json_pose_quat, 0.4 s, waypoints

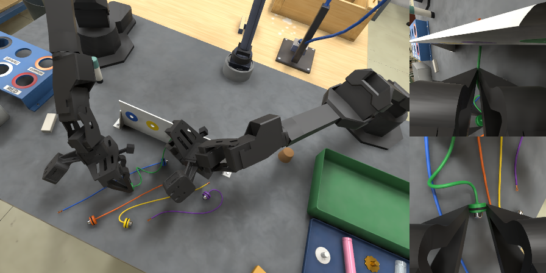R 499 -185 18, 25 49 -84, 70 51 51, 19. L 391 -122 59, -26 -70 -67, 14 66 -74, 0. Camera 667 -38 565, -55 -1 -84, -23 96 14
{"right": {"position": [0.499, -0.185, 0.018], "rotation": [0.011, 0.407, 0.867, 0.286], "gripper": 0.019}, "left": {"position": [0.391, -0.122, 0.059], "rotation": [0.095, -0.116, -0.905, 0.397], "gripper": 0.000}}

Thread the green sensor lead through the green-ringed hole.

{"right": {"rotation": [0.011, 0.406, 0.868, 0.286], "gripper": 0.017}, "left": {"position": [0.402, -0.122, 0.061], "rotation": [0.082, -0.106, -0.904, 0.405]}}
